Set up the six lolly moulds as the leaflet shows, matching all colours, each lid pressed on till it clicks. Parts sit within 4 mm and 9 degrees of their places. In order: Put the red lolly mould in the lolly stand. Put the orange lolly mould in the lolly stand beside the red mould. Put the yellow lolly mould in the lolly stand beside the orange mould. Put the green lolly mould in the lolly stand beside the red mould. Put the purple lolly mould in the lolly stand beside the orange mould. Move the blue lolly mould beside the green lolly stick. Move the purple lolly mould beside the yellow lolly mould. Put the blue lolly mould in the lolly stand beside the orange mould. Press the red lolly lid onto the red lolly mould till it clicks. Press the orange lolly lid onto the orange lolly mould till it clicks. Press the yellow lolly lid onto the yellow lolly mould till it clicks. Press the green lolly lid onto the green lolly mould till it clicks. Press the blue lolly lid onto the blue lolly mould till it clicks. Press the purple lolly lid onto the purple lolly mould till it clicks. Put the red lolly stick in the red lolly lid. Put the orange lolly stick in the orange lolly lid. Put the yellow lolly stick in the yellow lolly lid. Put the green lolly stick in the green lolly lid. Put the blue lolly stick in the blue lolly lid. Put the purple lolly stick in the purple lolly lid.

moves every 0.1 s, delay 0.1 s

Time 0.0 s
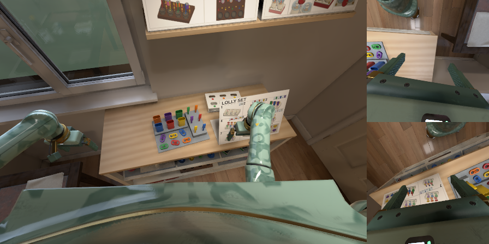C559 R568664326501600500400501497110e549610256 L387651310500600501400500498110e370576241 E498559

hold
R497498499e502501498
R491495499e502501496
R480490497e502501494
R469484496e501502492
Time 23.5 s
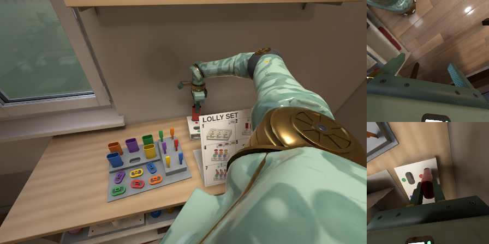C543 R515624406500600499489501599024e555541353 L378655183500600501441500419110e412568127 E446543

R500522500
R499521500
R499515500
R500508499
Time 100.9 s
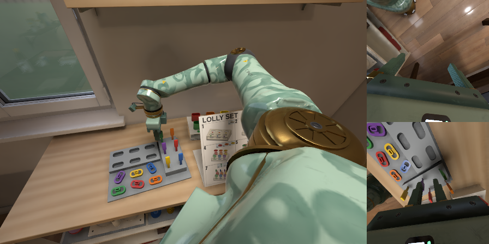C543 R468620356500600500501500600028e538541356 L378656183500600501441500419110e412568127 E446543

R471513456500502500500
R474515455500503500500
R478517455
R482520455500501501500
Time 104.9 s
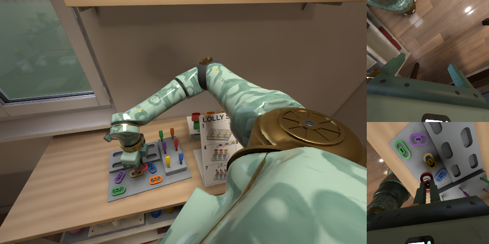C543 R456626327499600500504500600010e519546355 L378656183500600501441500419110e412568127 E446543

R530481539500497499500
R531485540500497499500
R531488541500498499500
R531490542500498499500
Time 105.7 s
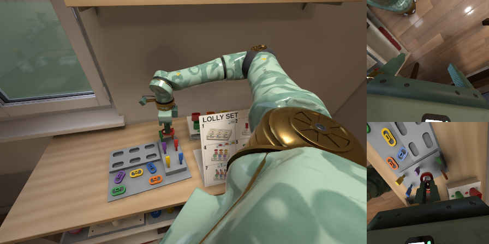C543 R482613362499600499496500600010e552539354 L378656183500600501441500419110e412568127 E446543

R531499542500497499500
R531501542
R531502541501498500500
R530504542501498500500
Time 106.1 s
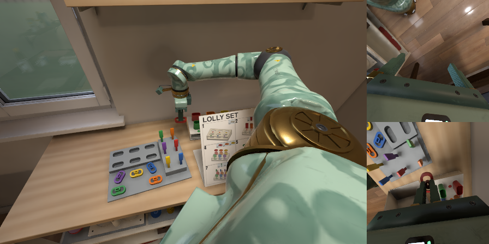C543 R496613380500600499492501600010e560540351 L378656183500600501441500419110e412568127 E446543

R530506541501498500500
R528509539
R525511535e493499503
R518512526
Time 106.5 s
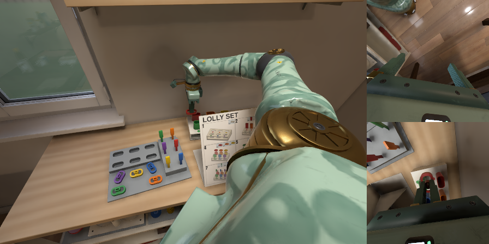C543 R509616398499600500489500599010e561541351 L378655183500600501441500419110e412568127 E446543

R512511517
R506510508
R502507503
R501504501500499500500
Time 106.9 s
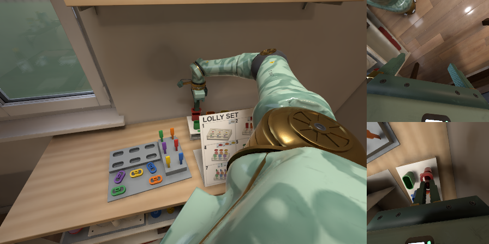C543 R515620406500600500489500599010e557541352 L378655183500600501441500419110e412568127 E446543

R500501500
R500500500500500500500
hold
hold
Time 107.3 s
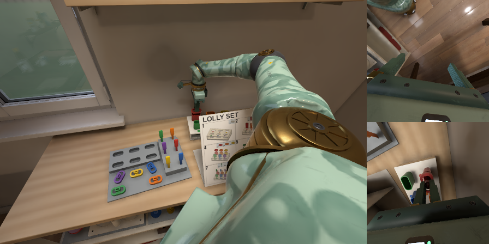C543 R516622406500600500489500599010e557541352 L378655183500600501441500419110e412568127 E446543

hold
R500503500
R500508500
R500510500
R500510500
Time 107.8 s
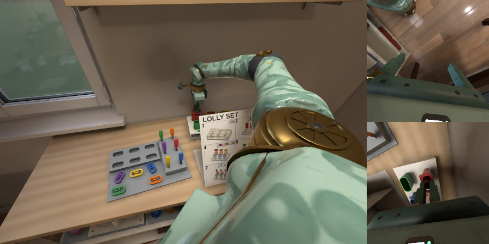C543 R515624406500600500489500599010e556542353 L378655183500600501441500419110e412568127 E446543

R500510500
R501511499
R500509499
R501510499
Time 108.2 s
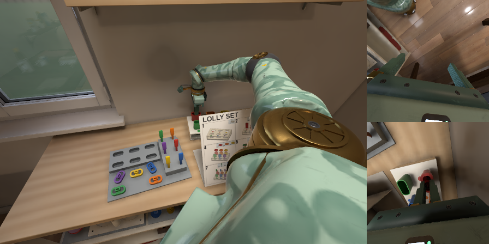C543 R515628407500600501489499599010e554543353 L378655183500600501441500419110e412568127 E446543

R500510500
hold
hold
R501506500
R501502500
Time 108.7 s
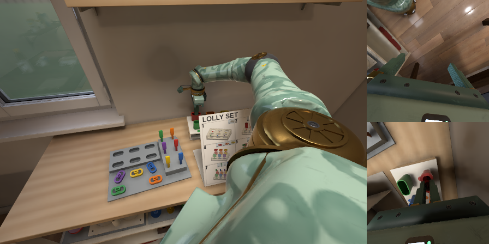C543 R515628407500600501489499599010e554543354 L378656183500600501441500419110e411568127 E446543

R501497500
R500492499
R500491499
R500493500
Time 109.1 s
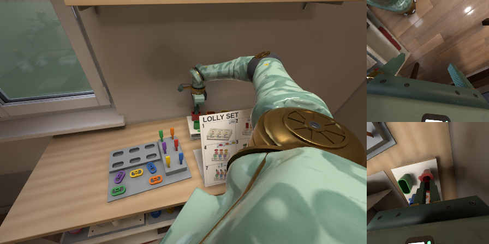C543 R515626406500600501489499599010e555543353 L378655183500600501441500419110e412568126 E446543

R500496500
hold
hold
hold
R501503500
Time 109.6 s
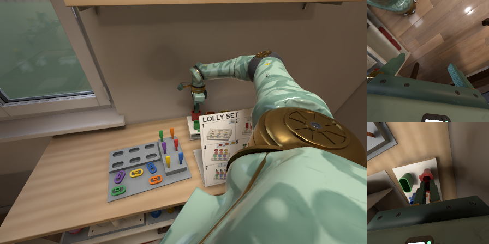C543 R515624406500600500489500599010e556542353 L378655183500600501441500419110e412568127 E446543

R501507500
R500508500
R500505500
R500502499
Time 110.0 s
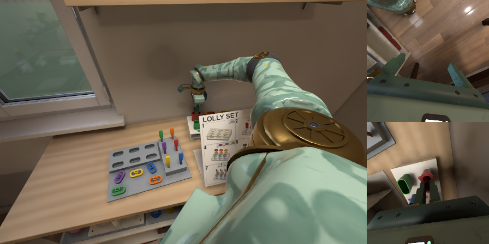C543 R515627407500600500489500599010e555543353 L378655183500600501441500419110e412568127 E446543

hold
hold
R500500500
R500500500500500500517
hold
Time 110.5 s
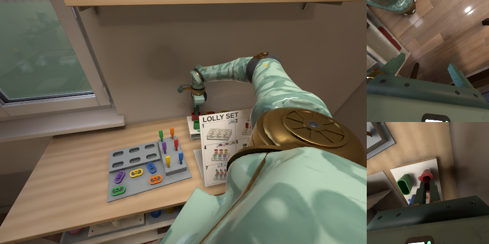C543 R516627406500600500489499599010e555543353 L378655183500600501441500419110e412568127 E446543

hold
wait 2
R500497500
R500494500
R500489500
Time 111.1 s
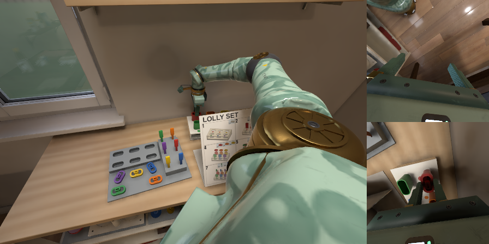C543 R515627406500600500489500599027e555543353 L378655183500600501441500419110e412568127 E446543

R499485497
R492481485
R485480471
R479483460
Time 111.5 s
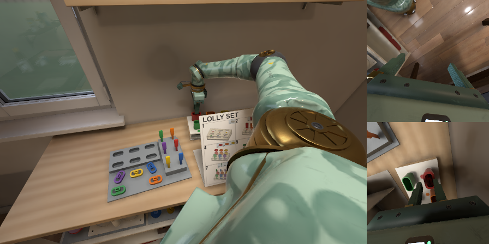C543 R514621404500600501489499599027e558541352 L378655183500600501441500419110e412568126 E446543

R475487454500498500500
R473490452500497500500
R474493452499497500500
R474495452499497500500
